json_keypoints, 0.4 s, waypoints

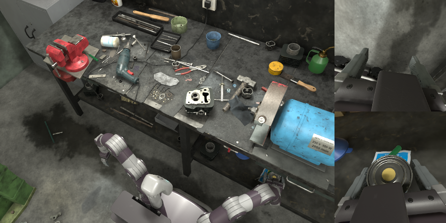R 593 -375 41, 83 21 -52, 24 -97 -1, 94. L 128 560 164, 0 0 -100, 98 21 0, 94. Camera -276 -301 1763, 45 37 -81, 54 -84 -8
{"right": {"points": [493.0, -400.5, 103.3, 578.9, -320.2, 41.5, 606.3, -430.4, 40.8]}, "left": {"points": [128.6, 560.4, 283.8, 184.2, 572.1, 163.7, 72.6, 548.6, 163.9]}}

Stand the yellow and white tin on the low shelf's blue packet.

{"right": {"points": [489.2, -400.1, 109.8, 574.9, -319.9, 47.8, 602.3, -430.1, 47.1]}, "left": {"points": [128.5, 560.6, 283.9, 184.2, 572.2, 163.8, 72.6, 548.7, 164.0]}}
